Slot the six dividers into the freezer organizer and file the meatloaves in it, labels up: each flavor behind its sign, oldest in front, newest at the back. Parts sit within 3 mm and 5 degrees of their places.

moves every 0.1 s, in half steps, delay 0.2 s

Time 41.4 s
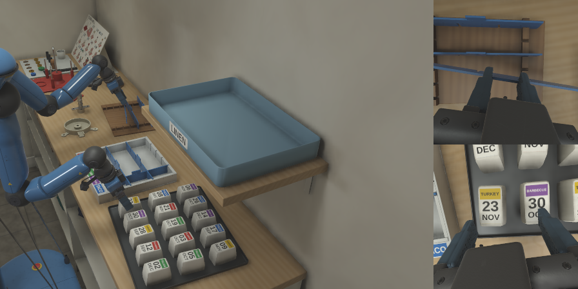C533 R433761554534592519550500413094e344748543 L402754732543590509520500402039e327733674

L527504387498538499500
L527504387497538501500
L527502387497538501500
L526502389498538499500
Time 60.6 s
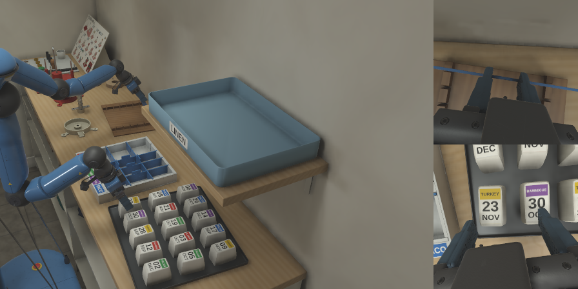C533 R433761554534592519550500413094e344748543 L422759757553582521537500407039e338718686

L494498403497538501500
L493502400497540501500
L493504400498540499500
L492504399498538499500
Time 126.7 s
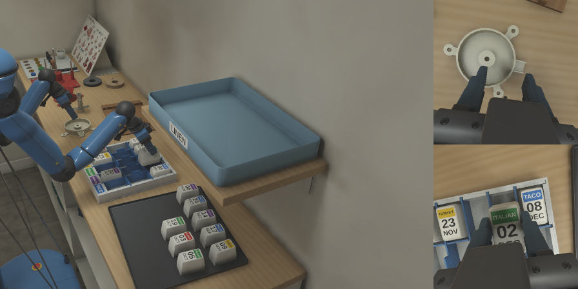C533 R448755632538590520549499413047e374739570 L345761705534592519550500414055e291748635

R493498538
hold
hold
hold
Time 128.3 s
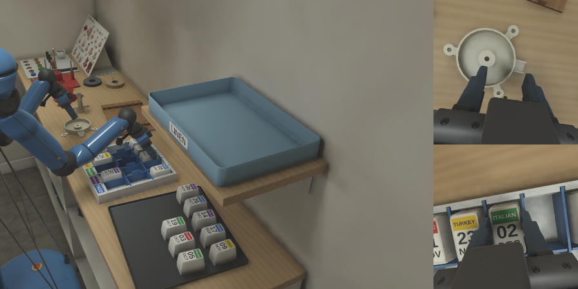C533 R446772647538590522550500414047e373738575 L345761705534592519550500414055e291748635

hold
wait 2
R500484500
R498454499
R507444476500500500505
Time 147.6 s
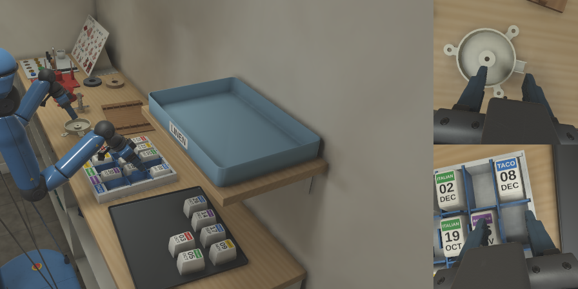C533 R439761608548584527550500413057e354748549 L345761706534592519550500414055e291748635

R554502409498502503500
R552504407498502503500
R552504407498502503500
R555502407496502502500
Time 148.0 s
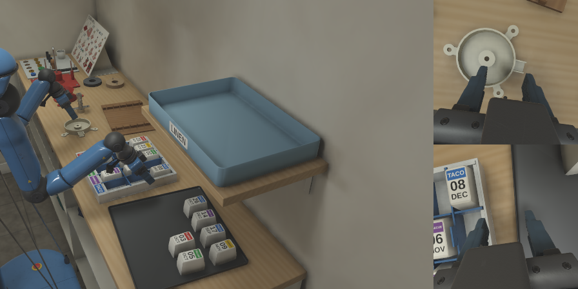C533 R451762587546585526549500413057e357748547 L345761705534592519550500414055e291748635

R553502406496502502500
R552502407498502503500
R554502409498502503500
R554502409496502502500
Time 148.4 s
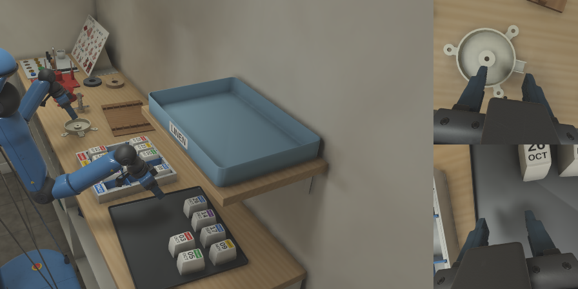C533 R463763566544587524548500412057e366746545 L345761705534592519550500414055e291748635

R553502406495504504500
R553502406
R554500409498502503500
R554500409498502503500
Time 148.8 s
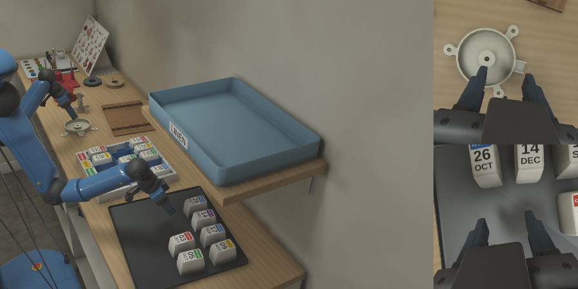C533 R475763546542588522547500412057e377743540 L345761705534592519550500414055e291748635

R548502414498502503500
R540502426
R528500451
R511498481
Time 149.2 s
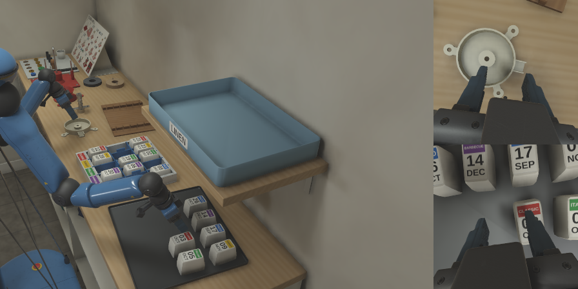C533 R487764525539590521546501411057e390736532 L345761705534592519550500414055e291748635

hold
R499498502
hold
hold
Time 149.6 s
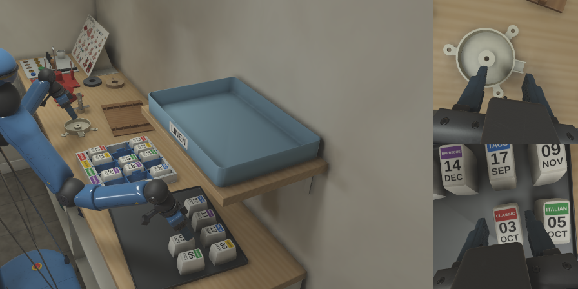C533 R490764519539590520545500411057e394734529 L345761705534592519550500414055e291748635

R500502500499500502500
hold
hold
hold
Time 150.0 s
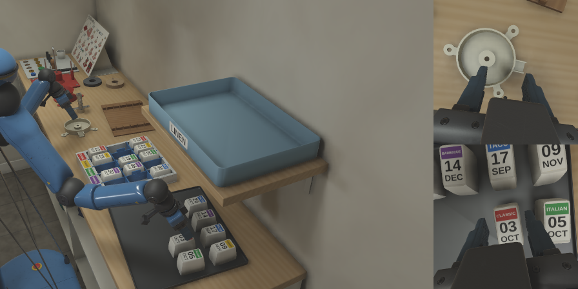C533 R490764519539590520545500411057e394734529 L345761705534592519550500414055e291748635

R500512500500502500497
R500524500
R498528499
R498524499
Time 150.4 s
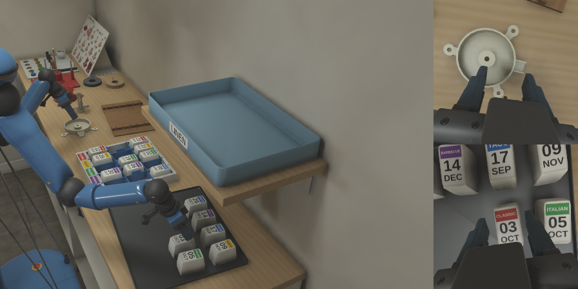C533 R490765519539590520545500411057e394734529 L345761705534592519550500414055e291748635

R500514500
R500504500501500498497
hold
R500498500500500500497
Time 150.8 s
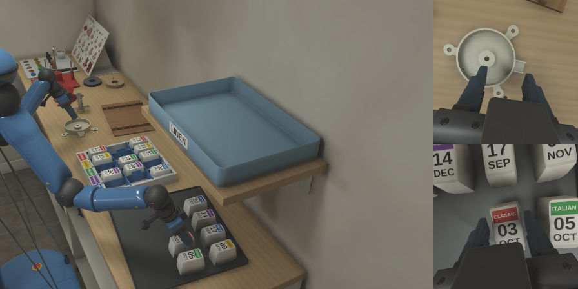C533 R490770519539590520545500411054e393735529 L345761705534592519550500414055e291748635

R500498500
R500500500500500500497
hold
R500500500500500500497
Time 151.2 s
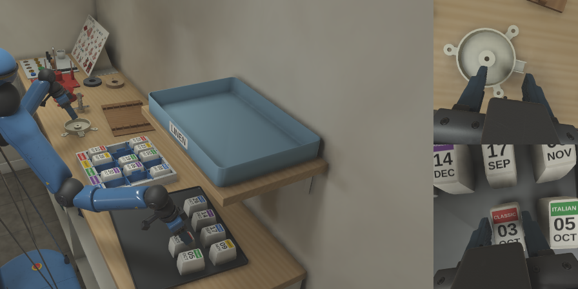C533 R490770519539590520545500411048e392735529 L345761705534592519550500414055e291748635

hold
hold
hold
R500470500
R499438502
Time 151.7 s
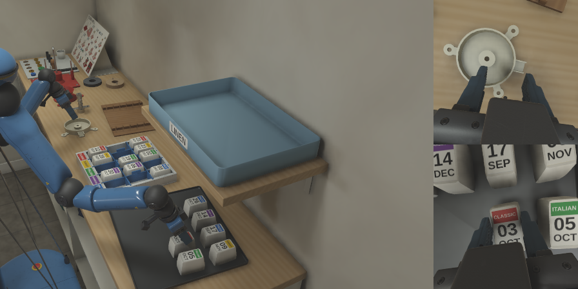C533 R490770519539590520545500411045e392735529 L345761705534592519550500414055e291748635

R498414508
R487410520
R470436549
R454474580
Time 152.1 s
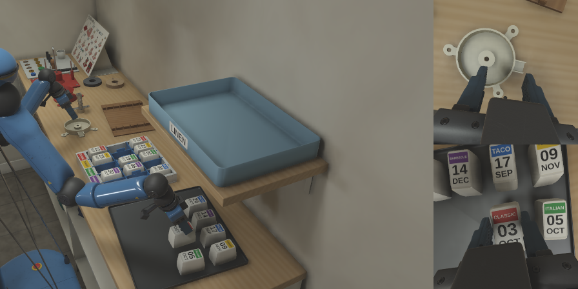C533 R490757520539590520545500411045e395733529 L345761705534592519550500414055e291748635

R448494593500498500500
R447498594
R445500593500498500500
R445502593
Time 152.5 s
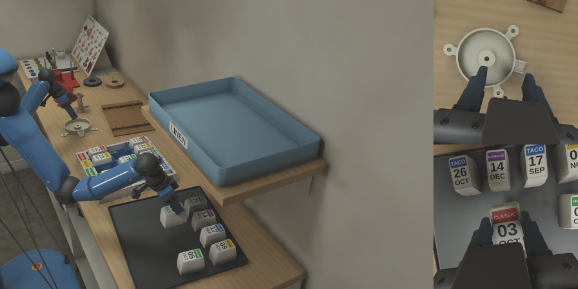C533 R480751537539590520545500411045e390737535 L345761705534592519550500414055e291748635

R446502591
R446500591
R446500591500498500500
R447500594
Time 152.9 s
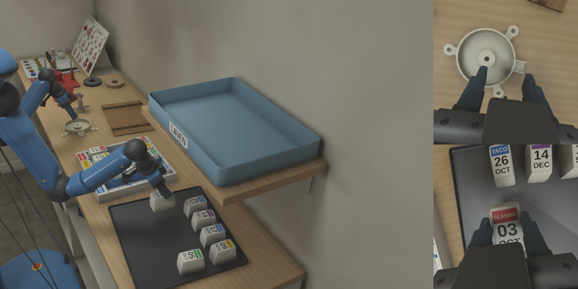C533 R468751558539590520545500411045e379742543 L345761705534592519550500414055e291748635

R447500594502498501500
R446500591
R447500590500498500500
R447500590
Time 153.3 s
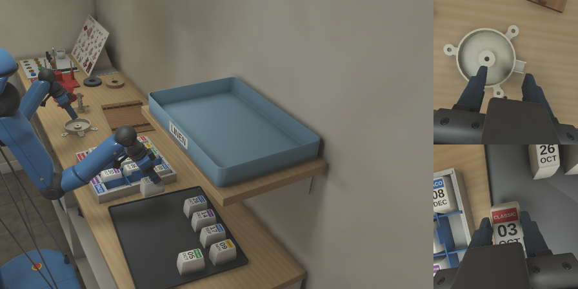C533 R456752579539590520546500411045e371745549 L345761705534592519550500414055e291748635

R446500591
R446500591502498501500
R446500591
R446500591
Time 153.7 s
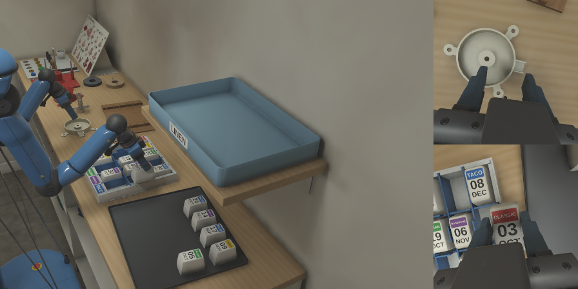C533 R445752599539590520547499412045e366746554 L345761705534592519550500414055e291748635

R446500591500498500500
R448500593
R448498593502498501500
R446498591502498501500
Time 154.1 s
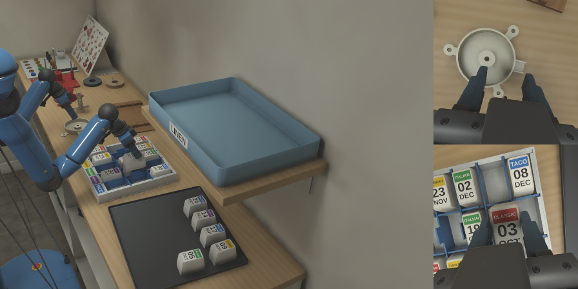C533 R433753620538590520548499412045e364745560 L345761705534592519550500414055e291748635

R447500590
R447500590500498500500
R446498591
R447500590
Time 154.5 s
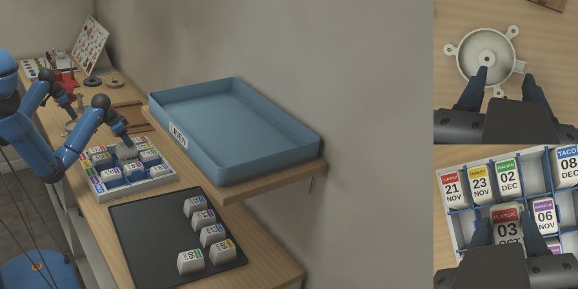C533 R421753640538590521548500413045e363743569 L345761705534592519550500414055e291748635

R455500578502498501500
R463498560
R480498532
R493498507
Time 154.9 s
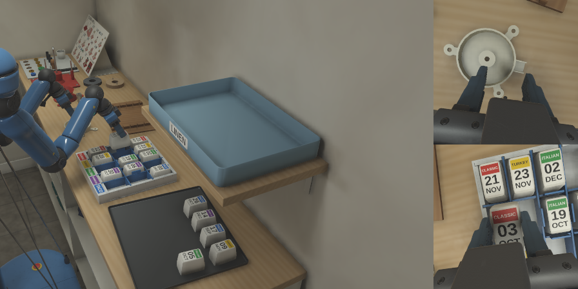C533 R412753657538590521549500413045e362739580 L345761706534592519550500414055e291748635

hold
R501498498
R500502500
R500518500500498500500
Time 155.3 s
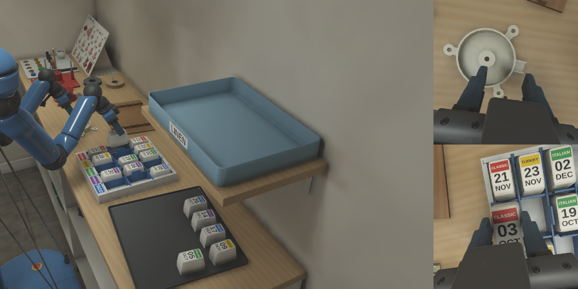C533 R409753662538590522549500413045e361738583 L345761706534592519550500414055e291748635

R498538499
R498554499
R498560499
R499548497
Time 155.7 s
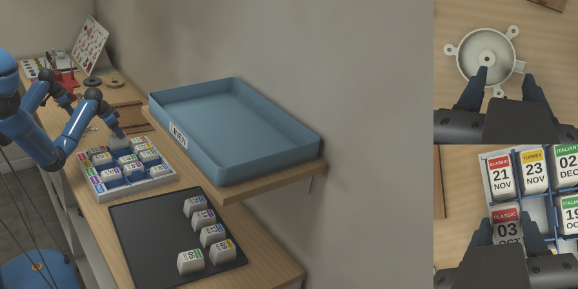C533 R409759662537590522550500414045e361739581 L345761706534592519550500414055e291748635

R499530497
R500512500
hold
hold
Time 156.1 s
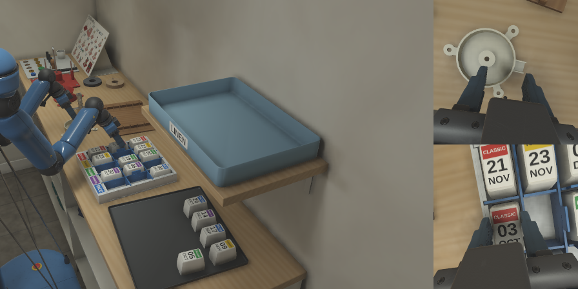C533 R409769662537590522550500414045e359740578 L345761705534592519550500414055e291748635

hold
hold
hold
R498496499
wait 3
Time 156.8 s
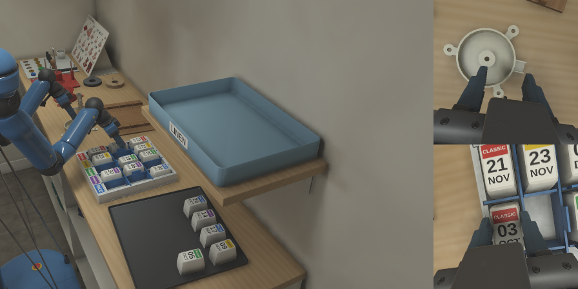C533 R409769662537590522550500414045e359741578 L345761705534592519550500414055e291748635

R500500500500500500506
hold
hold
hold
hold
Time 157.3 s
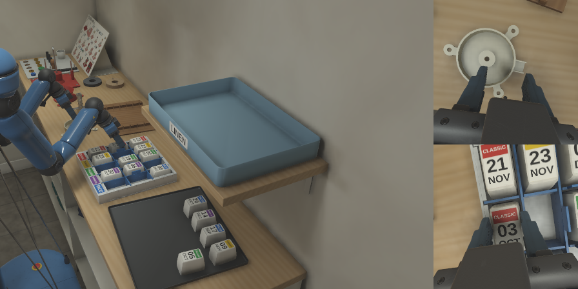C533 R409769662537590522550500414045e359741578 L345761705534592519550500414055e291748635

hold
R502486497
R508462491
R527456472501500498506
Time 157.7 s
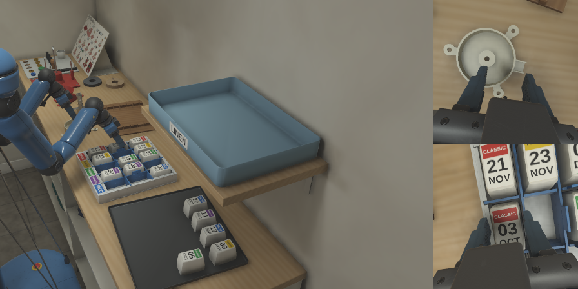C533 R409769662537590522550500414051e359741578 L345761705534592519550500414055e291748635

R555474445502502497500
R573492427
R576500422502500497500
R575502424
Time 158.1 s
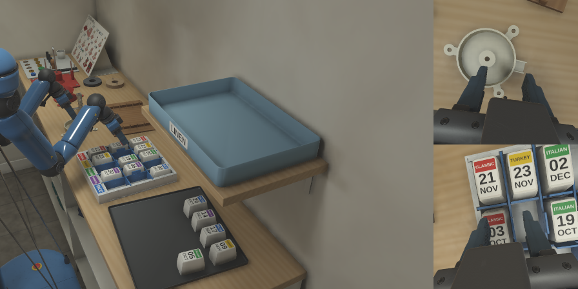C533 R415762655539589523550500413051e361741575 L345761706534592519550500414055e291748635

R575502424500502496500
R576502425
R575502427502502497500
R575502424502502497500
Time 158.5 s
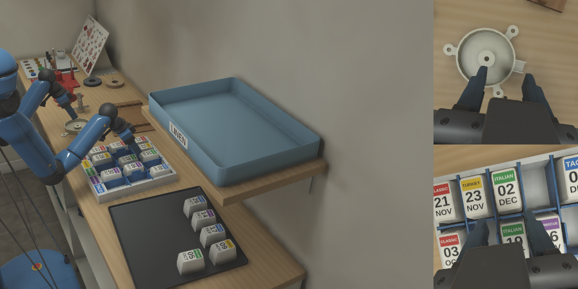C533 R432762638541588524549500413057e364744566 L345761705534592519550500414055e291748635

R575502424500502496500
R576500425500502496500
R576500425502502497500
R575500424502502497500
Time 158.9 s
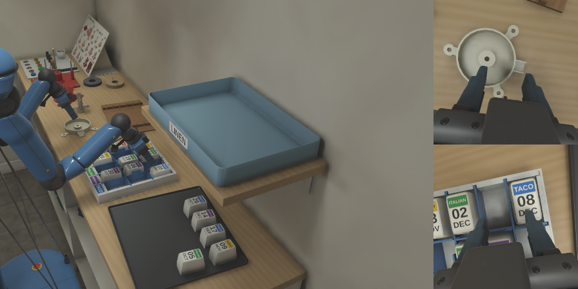C533 R449763621543587524549500413057e367744560 L345761705534592519550500414055e291748635

R575502424500502496500
R575502424500502496500
R576500425502502497500
R576500425502502497500
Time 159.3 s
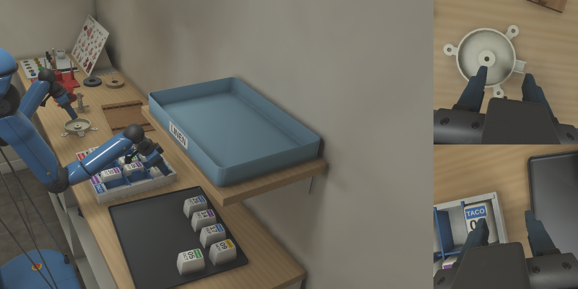C533 R466763604545586525548500412057e373743556 L345761705534592519550500414055e291748635

R575500424500502496500
R574502426500502496500
R574500426
R569500430502502497500
